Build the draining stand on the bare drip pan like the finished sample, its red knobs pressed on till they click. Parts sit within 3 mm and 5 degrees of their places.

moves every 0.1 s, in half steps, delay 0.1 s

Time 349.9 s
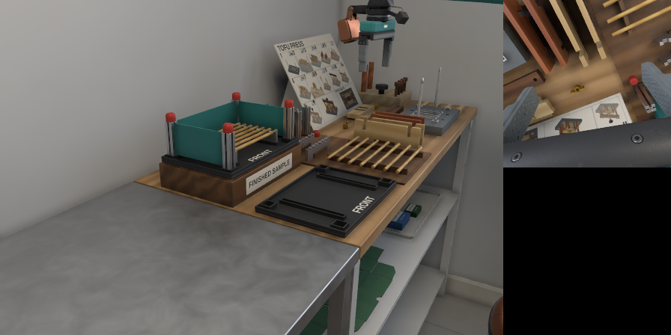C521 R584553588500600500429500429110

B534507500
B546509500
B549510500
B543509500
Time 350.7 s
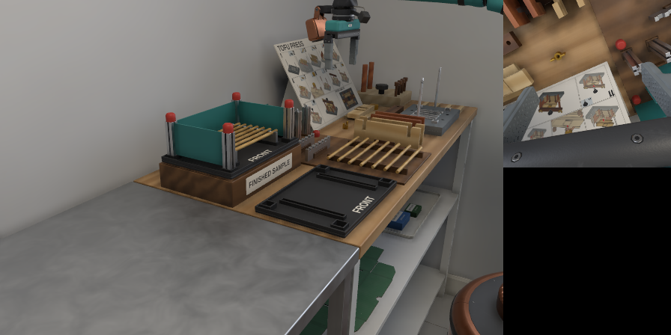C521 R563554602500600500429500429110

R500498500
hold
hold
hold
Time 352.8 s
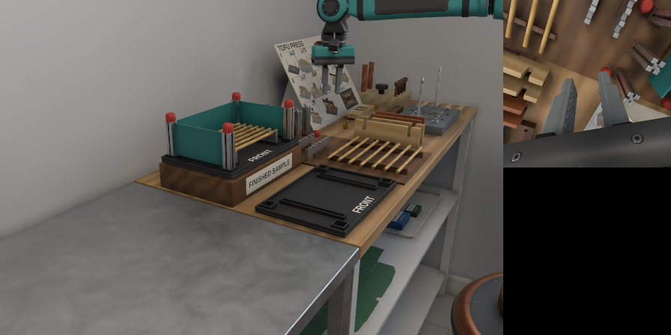C521 R553570579500600500400500496024

R477546445500552500500
R477546444500552500500
R477546445500552500500
R476546444500550500500
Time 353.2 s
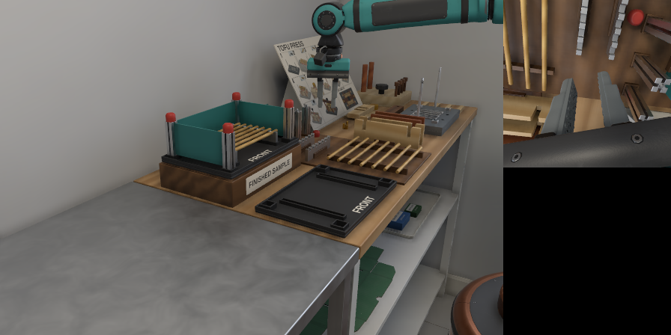C521 R549578570500600500403500523024

R478542450500546500500
R482540453498540501500
R487534467499530503500
R492530477499520503500
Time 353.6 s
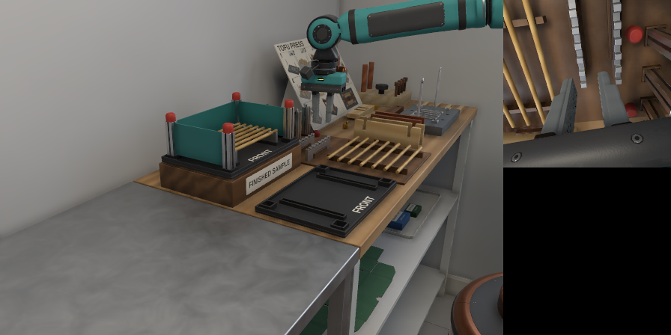C521 R545585562501600500412500547024

R497520488
R501510494500506500500
R502502499
hold
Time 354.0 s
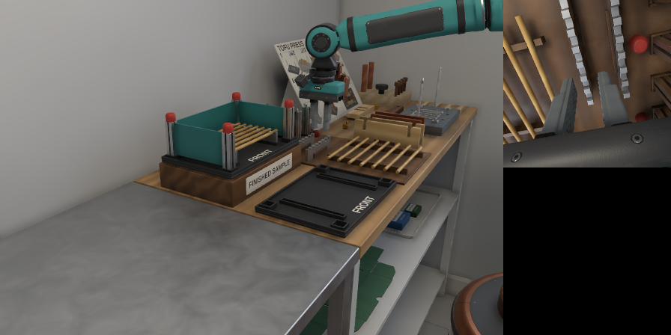C521 R543589559500600500416500555024

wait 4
R506494501
hold
hold
hold
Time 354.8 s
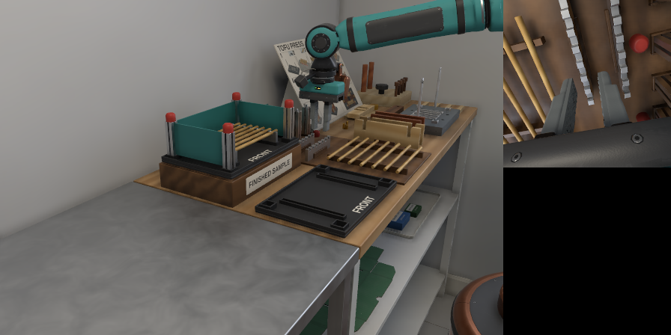C521 R544589559500600500417500555024

hold
R505508497
R507522496500498500500
R508538494
R508550494
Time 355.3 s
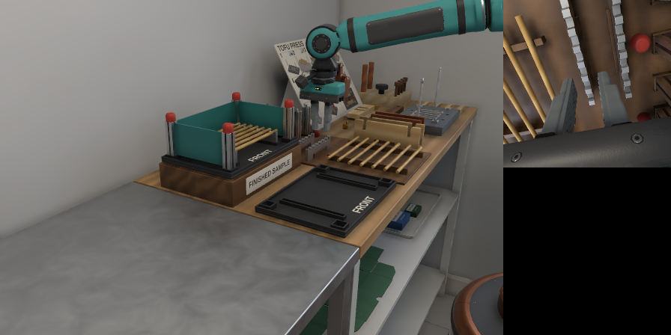C521 R544590559500600500417500555024

R507548496
R505538497
R503524498
hold
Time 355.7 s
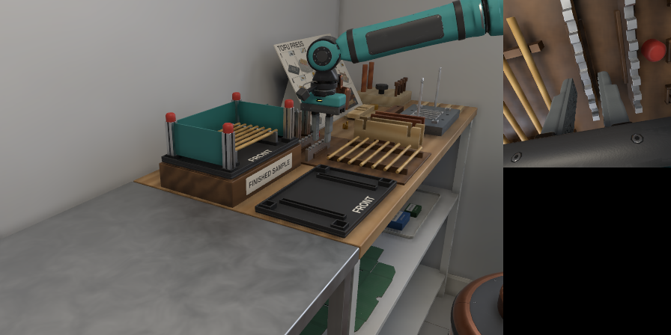C521 R545598558500600500416500555024

hold
hold
R504496499500500500476
hold
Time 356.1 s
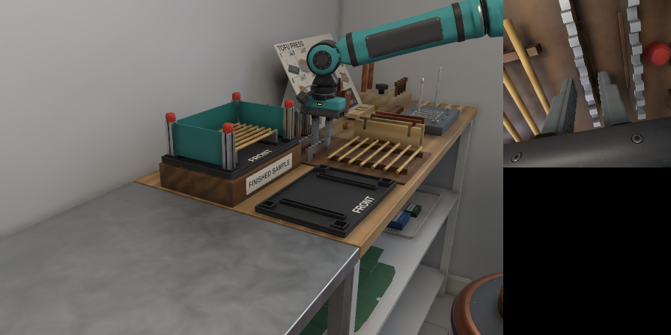C521 R545599558500600500416500555024

hold
hold
R503494501
R503482501
R503462501
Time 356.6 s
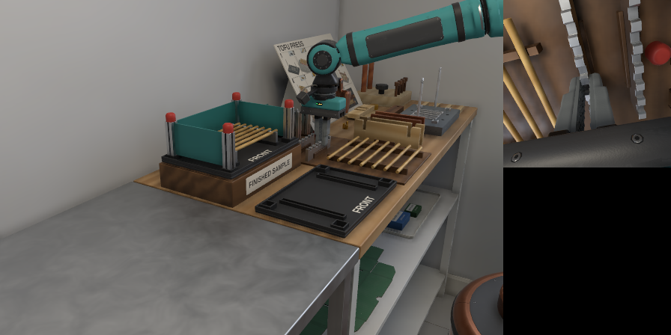C521 R545599558500600500416500555008

R502432499
R503404493498496501500
R504390481498490501500
R507392462500482500500
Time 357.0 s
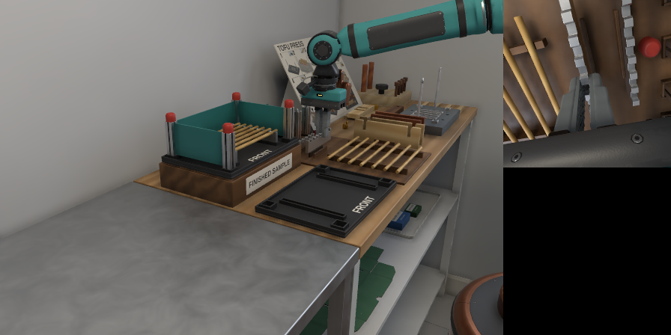C521 R545591558500600500416500554008

R509416440500472500500
R512442423500464500500
R513468420500464500500
R513488427500466500500
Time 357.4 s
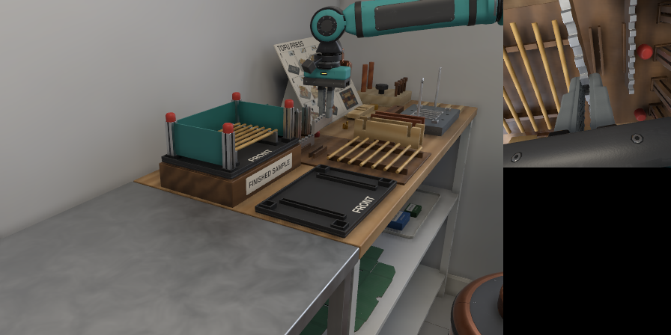C521 R546577550500600500410500544008

R511500434498470501500
R510506435498470501500
R510510425498466501500
R509514412500460500500
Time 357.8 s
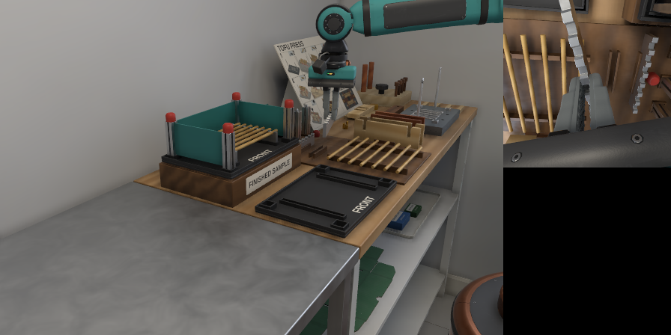C521 R547577539500600500404500527008

R504518403500454500500
R500520398500452502500
R495520398498450500500
R490520398498450500500
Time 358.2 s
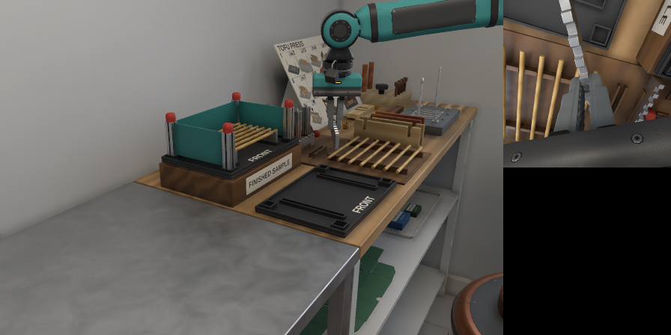C521 R548580525500600501400500504008

R484518400498450500500
R477518399500450500500
R471518402500450502500
R467518402500450502500
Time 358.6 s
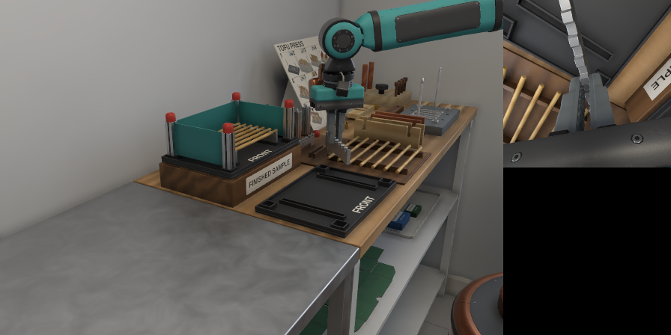C521 R545583510501600500403501477008

R462518405498450501500
R457520406498450499500
R450520408498450499500
R445520408500450500500
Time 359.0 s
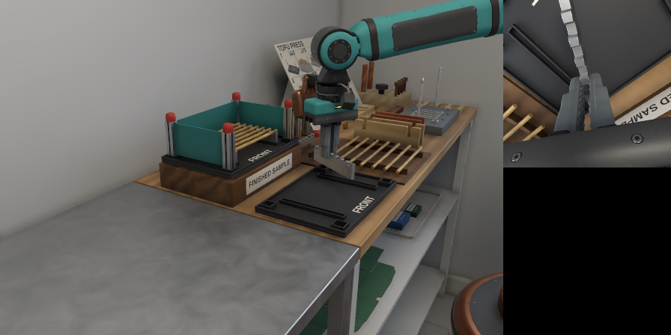C521 R539586495500600500412500452008

R442518408499450502500
R444518411499450502500
R448516419499456502500
R456516431499462501500
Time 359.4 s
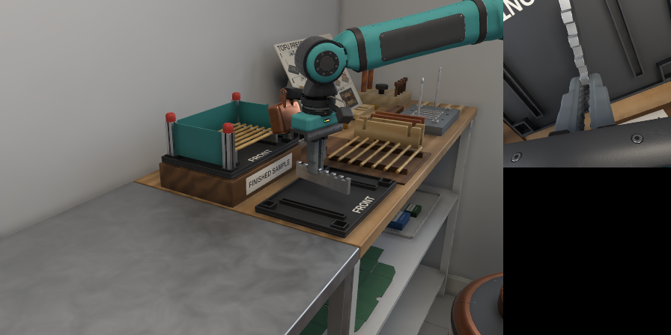C521 R530590480500600501429501430008

R467516449499472501500
R479518468498482501500
R490514483
R498508494500496500500
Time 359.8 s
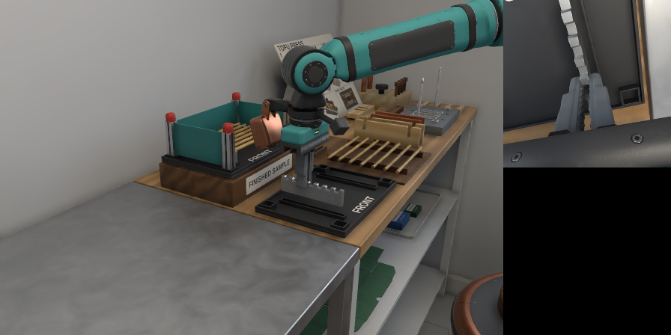C521 R524593471500600500442500418008

hold
hold
hold
R505500497
R508506494
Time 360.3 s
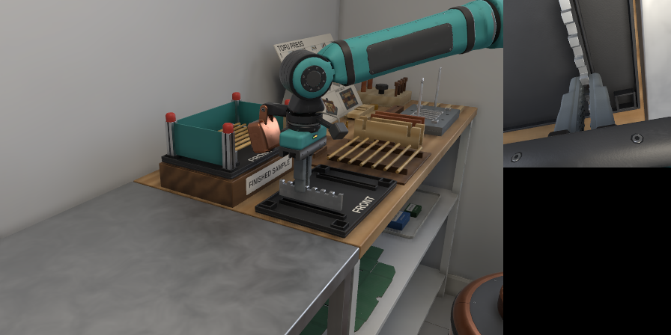C521 R523594470500600500444500417008

R509510492
R510514493
R507516496
R506518498
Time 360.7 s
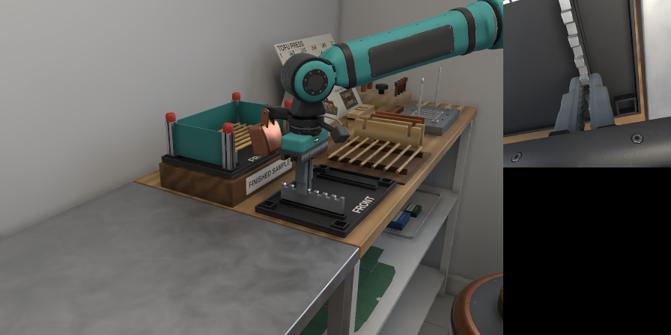C521 R524596469500600500444500417008

R504514499
hold
hold
hold
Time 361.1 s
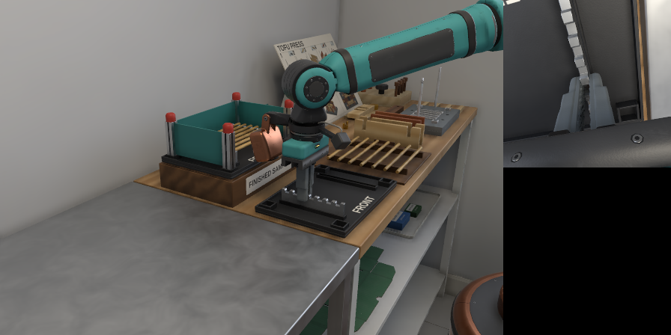C521 R524599469500600500444500417008

R502498499500500500511
hold
hold
R503498501
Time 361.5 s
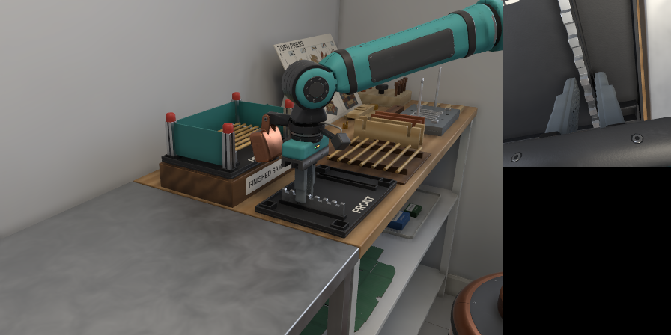C521 R524599469500600500444500417019

R503488501
R503474501
R506460505500502500505
R512454514500506500500
R520460533500514500500
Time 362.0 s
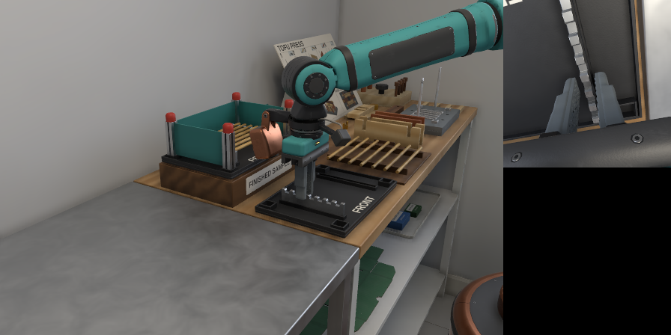C521 R524597469500600500444500417022

R531472552500526500500
R541484571500534500500
R550492588500542500500
R556496597500546500500
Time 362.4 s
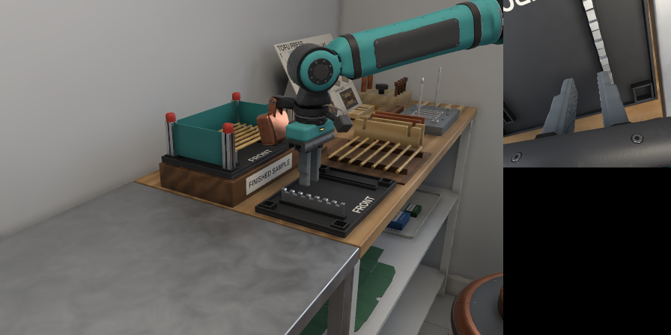C521 R528592476500600500435500424024

R559496602500550500500
R558496602501550499500
R560496602501550498500
R558496603503550499500
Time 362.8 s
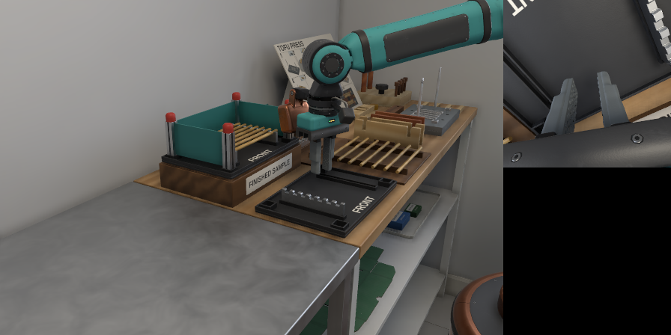C521 R536592491500600499418500443024

R560496603502550501500
R557496603502550501500
R554494603500550500500
R547496603500550500500
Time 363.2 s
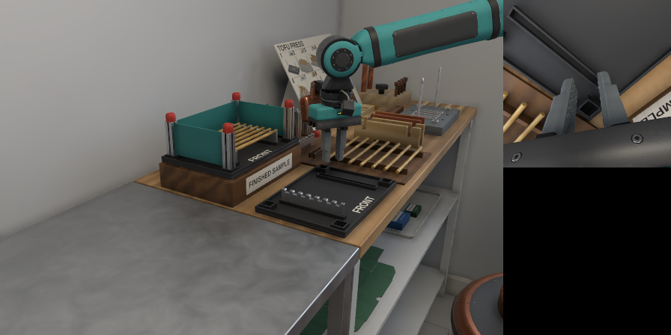C521 R545591507500600500406500467024

R540496606500550500500
R530498606502550500500
R520496607502550500500
R508494609502550500500
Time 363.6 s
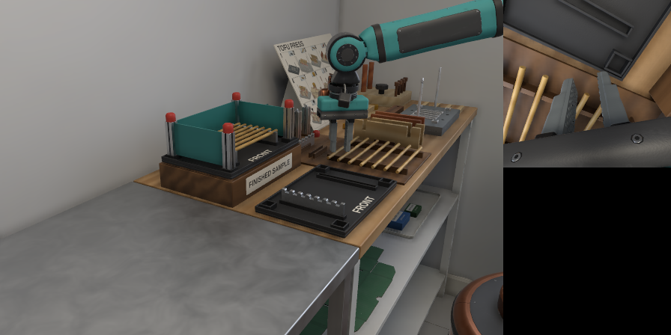C521 R551591523500600499400500494024

R493496610502550500500
R476496612502550500500
R462496613500550500500
R448496611500548500500
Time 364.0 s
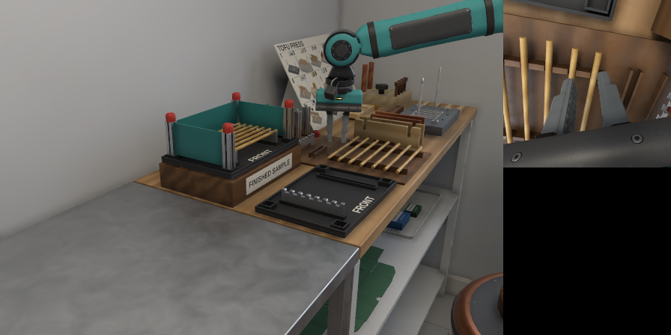C521 R551591540500600500402500521024

R439496605500544500500
R435498591502538499500
R439498576502532499500
R450502556502524499500
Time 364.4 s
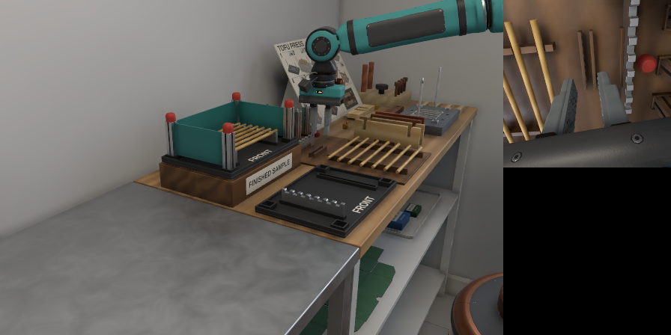C521 R542591557500600499410500544024

R467508539501516502500
R481510523
R492508510
hold
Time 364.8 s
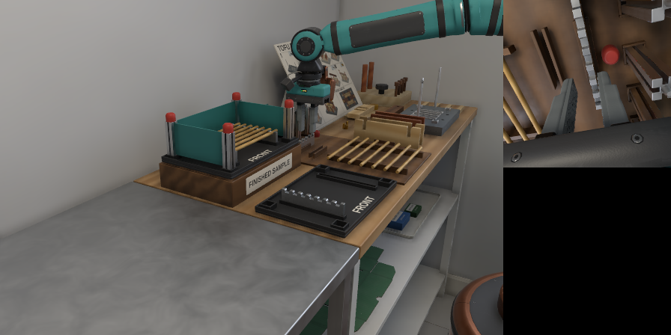C521 R535592565500600500416500554024

hold
R503498501500500500500
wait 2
R503512501
R503526501
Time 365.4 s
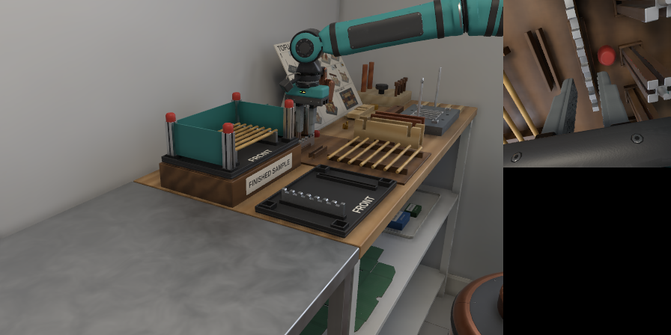C521 R534593565500600500416500554024

R503536501
R503536501
R503524501
hold
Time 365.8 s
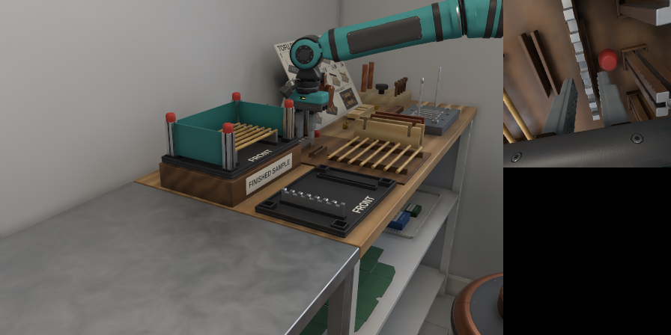C521 R534598565500600500416500554024

hold
hold
R502498499500500500476
hold
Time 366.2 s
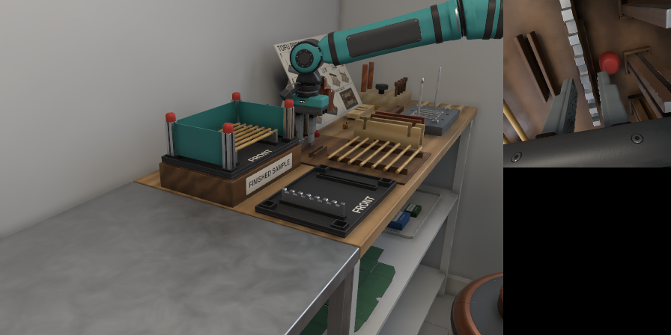C521 R534599565500600500416500554024

hold
hold
R503496501
R503482501
R503462501
